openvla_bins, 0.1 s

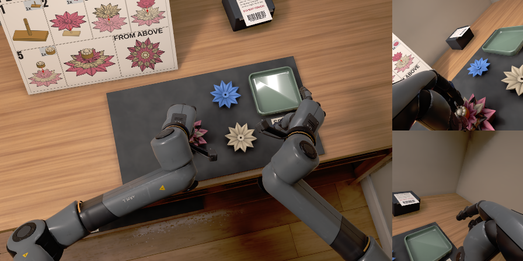R 225 -46 1189, -18 -9 98, 69 -72 6, 71, tips 17 -13 122, 29 105 124, 6 44 75, -13 40 67. L -23 -2 1267, 0 30 95, -11 95 -30, 16, tips 16 -31 124, 25 -65 124, 6 -62 124, -14 -43 57. Camera 1280, 1 -33 -94

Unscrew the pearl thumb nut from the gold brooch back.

128 128 128 128 128 128 187 128 128 128 128 128 128 128 128 128 128 128 128 128 128 128 129 114 89 3 129 129 128 128 128 128 128 128 128 128 129 130
